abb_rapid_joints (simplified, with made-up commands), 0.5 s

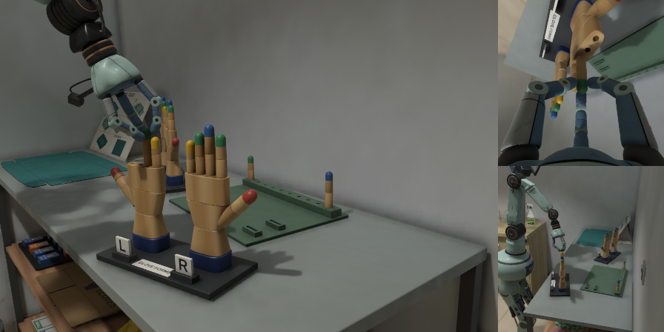R joints 4 -5 135 -33 27 7, 382 -90 251, 34 -28 -90, 92 32 24, 18, tips 0 -16 145, 15 11 145, -14 9 145. Torso joints 313. Base. Camera 24 -882 372, 59 78 -22, 79 -61 -3
MoveAbsJ [3.9,-4.7,135.0,-33.1,27.3,7.0], v10, fine, tool0;
g_MoveTo 17.7;
Set_thumb [0.0,-15.5,144.7];
Set_index [14.8,11.0,145.0];
Set_middle [-14.2,8.5,144.8];
Set_torso [312.8];
Set_base [0.0,0.0,0.0];

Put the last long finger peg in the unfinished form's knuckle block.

MoveAbsJ [3.5,-7.1,133.1,-29.4,31.2,3.0], v30, fine, tool0;
g_MoveTo 24.8;
Set_thumb [0.0,-20.6,146.4];
Set_index [18.1,10.8,146.1];
Set_middle [-17.3,10.1,145.8];
Set_base [-0.1,0.0,0.0];
